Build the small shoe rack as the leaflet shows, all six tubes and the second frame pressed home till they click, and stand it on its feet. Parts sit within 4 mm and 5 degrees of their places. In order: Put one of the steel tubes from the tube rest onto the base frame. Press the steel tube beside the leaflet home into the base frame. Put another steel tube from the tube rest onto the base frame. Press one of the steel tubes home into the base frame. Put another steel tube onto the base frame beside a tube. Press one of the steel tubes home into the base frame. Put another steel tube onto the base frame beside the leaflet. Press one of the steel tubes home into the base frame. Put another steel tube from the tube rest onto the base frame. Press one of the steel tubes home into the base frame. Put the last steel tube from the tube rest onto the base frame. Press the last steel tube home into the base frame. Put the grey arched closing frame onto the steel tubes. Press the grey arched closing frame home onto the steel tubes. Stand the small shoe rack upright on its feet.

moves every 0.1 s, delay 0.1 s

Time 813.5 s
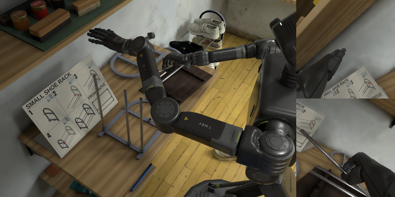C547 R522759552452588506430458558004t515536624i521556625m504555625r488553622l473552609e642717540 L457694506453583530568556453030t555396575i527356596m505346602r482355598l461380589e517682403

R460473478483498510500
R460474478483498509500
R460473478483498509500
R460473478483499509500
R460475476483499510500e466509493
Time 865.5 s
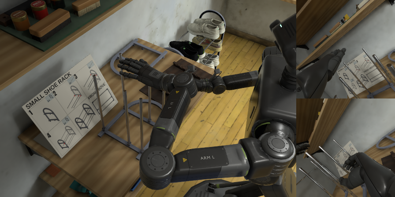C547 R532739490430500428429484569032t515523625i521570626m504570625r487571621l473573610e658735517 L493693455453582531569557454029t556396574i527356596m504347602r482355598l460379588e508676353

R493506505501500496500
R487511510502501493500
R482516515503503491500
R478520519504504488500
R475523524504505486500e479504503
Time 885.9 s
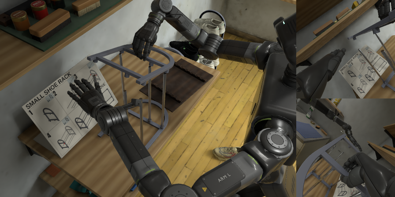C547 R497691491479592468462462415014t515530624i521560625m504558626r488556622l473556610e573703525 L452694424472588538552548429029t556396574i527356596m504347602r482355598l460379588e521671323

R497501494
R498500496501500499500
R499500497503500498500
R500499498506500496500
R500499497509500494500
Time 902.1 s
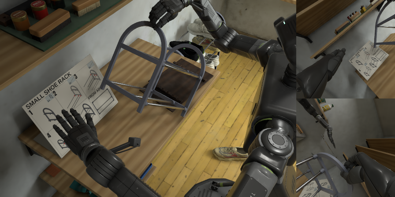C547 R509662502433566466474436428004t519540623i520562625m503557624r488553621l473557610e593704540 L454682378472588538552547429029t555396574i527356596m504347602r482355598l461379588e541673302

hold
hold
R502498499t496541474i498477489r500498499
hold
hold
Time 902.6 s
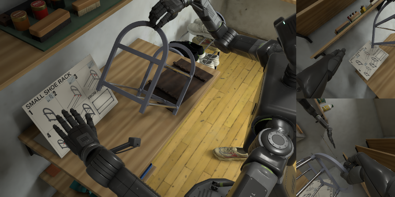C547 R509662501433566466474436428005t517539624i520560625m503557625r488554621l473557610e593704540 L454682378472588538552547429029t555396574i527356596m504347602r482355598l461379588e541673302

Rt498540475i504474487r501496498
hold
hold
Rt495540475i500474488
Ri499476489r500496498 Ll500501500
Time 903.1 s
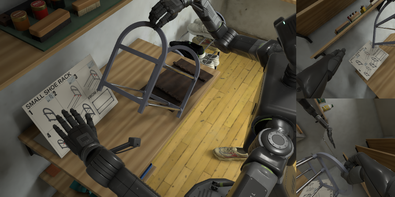C547 R509662501433566466474436428005t517539624i520561625m502557624r488554621l473557610e593704540 L454682378472588538552547429029t555396574i527356596m504347602r482355598l461379588e541673302

hold
Ri497480491m502487493 Ll500501500
R503499499i495483492r501494497 Ll499496495
R503501498502499501500
R501503496t499542474i499480491r501492497
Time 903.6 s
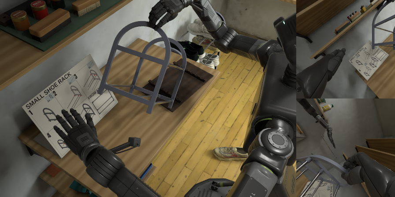C547 R509662501433566466474436428005t514538624i521559624m503558625r487557622l473557610e593705540 L454682378472588538552547429029t555396574i527356596m504347602r482355598l461382591e541673302

R498505492503499500500
R494506487504500498500i501477490r501495498
R489506481505500497500t499541475i503475488
R483506473507500496500
R477508465509500495500
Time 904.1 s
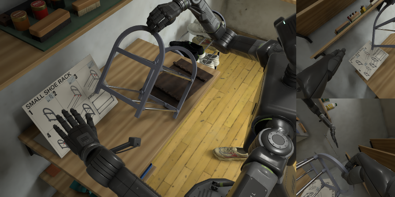C547 R506665496434569469473441424005t514539624i516561624m503557624r488553620l473557610e590704538 L454682378472588538552547429029t555396574i527356596m504347602r482355598l461380588e541673302

R472510459510500494500t497541475i500476489r500497499 L501499501
R471510455510500494500
R471512453511500493500i498479491
R471515454511501493500i496482492r501494498
R472518456511501493500
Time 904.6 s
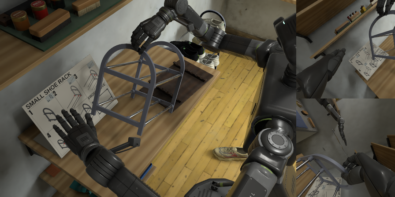C547 R492672475443580482468458415005t515537624i523559624m503557624r487555622l473557610e574696529 L453683378472588538552547429029t555396574i527356596m504347602r482355598l461379588e541673302

R472521457511501493500i499480491r501493497
R473524458511500494500
R473527458511500493500
R474529460511500493500t498543474i495483492
R475530461511500493500
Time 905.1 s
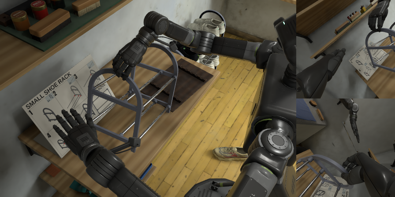C547 R477685453454589499463480410005t515537624i525558624m503557624r487555622l473557610e559689512 L454682378472588538552547429029t555396574i527356596m504347602r482355598l461379588e541673302

R477531464510500494500e481484459
R479530467510500494500t500542474i500479490e485476462
R483528472509501495500e488472466
R486525477507501496500e491477467
R490520483505501497500t501542475i503477489e493486469
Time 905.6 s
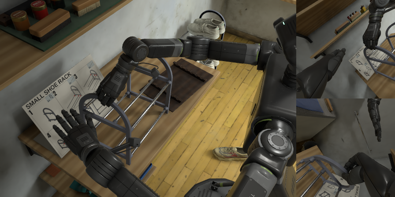C547 R465703434466592517461503408005t512538624i517559624m503558624r487556622l473557610e550677489 L454682378472588538552547429029t555396574i527356596m504347602r482355598l460379588e541673302

R493513489503500498500e496492475
R497507495502500499500e497495483
Ri501479490e499496493
hold
hold
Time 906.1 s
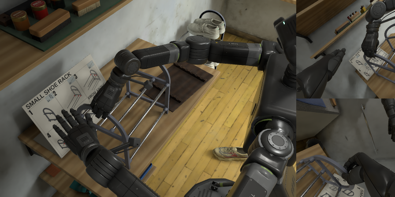C547 R461708429468592522461508408005t513538624i518559624m503557624r487556622l473557610e549674482 L454682378472588538552547429029t555396574i527356596m504347602r482355598l460379588e541672302

Rt502542475i504477489
hold
R502499500
Ri501479490 Ll500501500
hold
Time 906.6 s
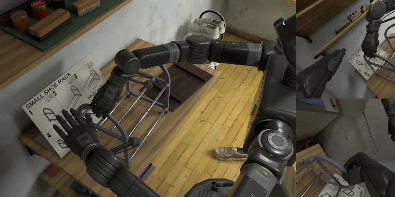C547 R461708430468592521461508408005t512538624i519559624m503557624r487556622l473557610e549674483 L454682379472588538552547429029t555396574i527356596m504347602r482355598l460379588e541673302

Ll500501500
R502498500t502542475i499480492 Ll499496495
hold
hold
Rt501543474i496482492
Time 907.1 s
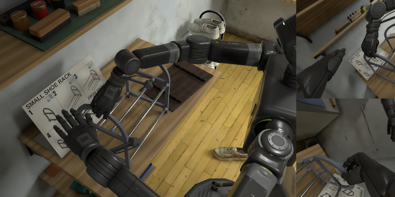C547 R461708429468592521461508408005t514537624i524559625m503557624r487555621l473557610e549674482 L454682378472588538552547429029t555396574i527356596m504347602r482355598l461380589e541673302

hold
R502498501
Ri499480491r501493497
hold
hold
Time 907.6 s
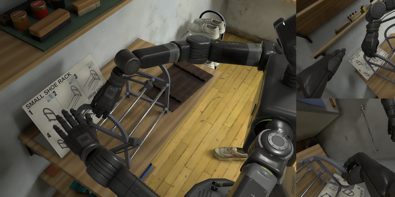C547 R462708429469592521461508408005t514538624i521559625m503557624r487555622l473557610e549674482 L454682378472588538552547429029t555396574i527356596m504347602r482355598l460380588e541673302

Rt500530486i498487495m501492496r501495498
Rt499508498i498497499m500498499r500499500
Rt499500500i499501500m500501500r500501500l500501500
R502499501t499499500i500502500m500501500r500502500l500502500
Rt499499499i500502500m500502500r500502500l500503500
Rt500499499i500502500m500502500r500503500l500503500
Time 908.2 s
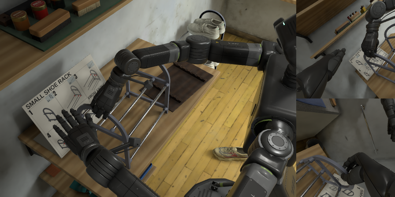C547 R461708429468592521461508408010t514535625i522561625m503559625r487557622l473558610e549674482 L454682378472588538552547429029t555396574i527356596m504347602r482355598l460379588e541673302

Rt500492499i500507500m500507500r500509500l500508500
Rt501486499i500511500m500511500r500513500l500509500
Rt501490500i499509500m501508500l500509500
Ri499503501l500507500
Rt500500501m501501501
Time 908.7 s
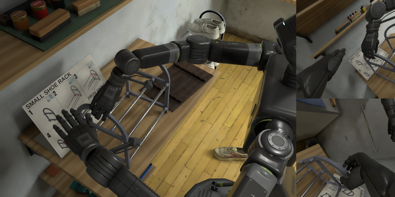C547 R461708429468592522461508408032t515523624i522571625m503569625r487569622l473568610e549674482 L454682378472588538552547429029t555396574i527356596m504347602r482355598l460379588e541673302

R503497500i500498500
R504495499e500493498 Le500501500
R505490498e501486500
R508485499e501482503
R513481500e503483509
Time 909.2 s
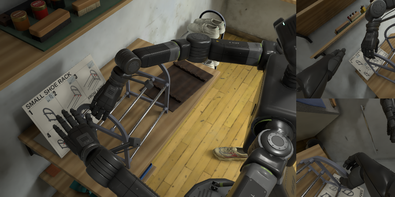C547 R462706429469592522461508408032t515523625i521570625m504570626r487571622l473573610e549671483 L454683378472588538552547429029t555396574i527356596m504347602r482355598l460379588e541673302

R519482504e505482517
R525485510e508482526
R530488516499500499500e511487534
R535492520e514492539
R536493522
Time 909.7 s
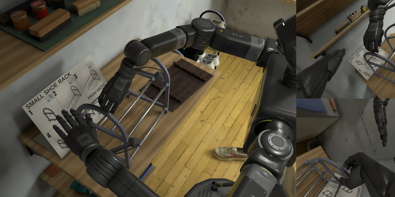C547 R472699432469592521461508408032t515523625i521570625m504570626r487571622l473573610e553663495 L454682378472588538552547429029t555396574i527356596m504347602r482355598l460379588e541673302

R533496521 Ll500501500
R527496516
R520497511 Ll500498497
R513498507
R507499504
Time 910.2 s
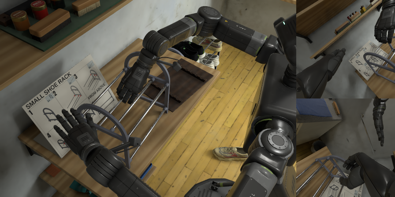C547 R486697441469593521461508408032t515523625i521570625m504570626r487571622l473573610e560661511 L454682379472588538552547429029t555396574i527356596m504347602r482355598l461381590e541673302

Ll499497496
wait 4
R501499501
hold
R501499502
hold
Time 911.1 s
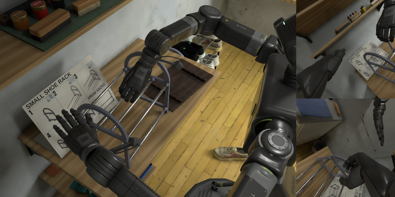C547 R488697442469593521461508408032t515523625i521570625m504570626r487571622l473573610e560661513 L454682378472588538552547429029t555396574i527356596m504347602r482355598l461380589e541673302

hold
hold
hold
hold
hold
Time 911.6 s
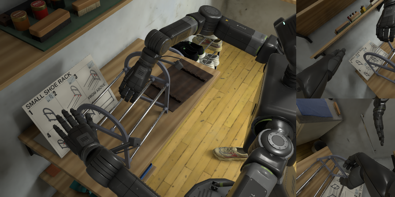C547 R488697442469593521461508408032t515523625i521570625m504570626r487571622l473573610e560661513 L454682378472588538552547429029t555396574i527356596m504347602r482355598l461380588e541673302

hold
hold
hold
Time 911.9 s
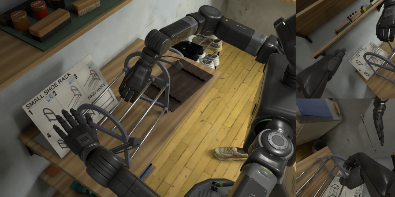C547 R488697442469593521461508408032t515523625i521570625m504570626r487571622l473573610e560661513 L454682378472588538552547429029t555396574i527356596m504347602r482355598l460380588e541673302

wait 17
Ll500501500
hold
Ll500501500
Ll499496495
done
